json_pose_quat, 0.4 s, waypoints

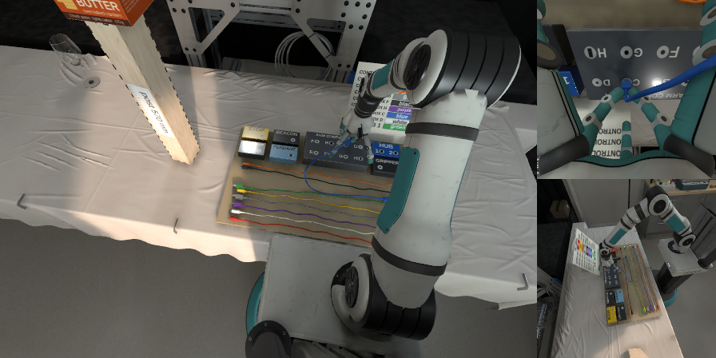R 621 -13 114, 0 0 -100, 81 59 0, 127, tips 0 -118 127, 111 -36 130, 6 9 147, -50 69 147, -10 -4 147. Base. Camera 6 198 870, 46 8 -88, 17 -99 0
{"arm": {"position": [0.621, -0.013, 0.114], "rotation": [0.001, -0.455, -0.891, 0.001], "gripper": 0.127, "thumb": [0.000, -0.118, 0.127], "index": [0.111, -0.036, 0.130], "middle": [0.006, 0.009, 0.147], "ring": [-0.050, 0.069, 0.147], "little": [-0.010, -0.004, 0.147]}, "base": [0.000, 0.000, 0.000]}

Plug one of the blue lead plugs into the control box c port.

{"arm": {"position": [0.621, -0.014, 0.114], "gripper": 0.112, "index": [0.112, -0.037, 0.129], "middle": [0.000, 0.001, 0.143], "ring": [-0.050, 0.069, 0.146], "little": [-0.001, 0.003, 0.143]}}
